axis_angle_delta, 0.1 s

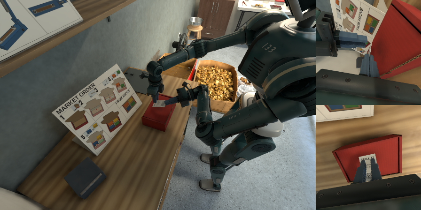R 531 31 128, 0 -1 -100, -15 -99 1, 14. L 465 35 120, 89 35 -28, -28 -5 -96, 0. Base. Camera 380 626 752, 15 -66 -74, -98 -22 -1

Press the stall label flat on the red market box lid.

right position: -0.1 0.1 -1.5; rotation: 0.10 -0.42 -0.90 0.2
left position: 0.0 -0.2 -0.9; rotation: 0.91 -0.14 -0.39 3.8; gripper: 0.2
base: 0.0 0.0 0.0
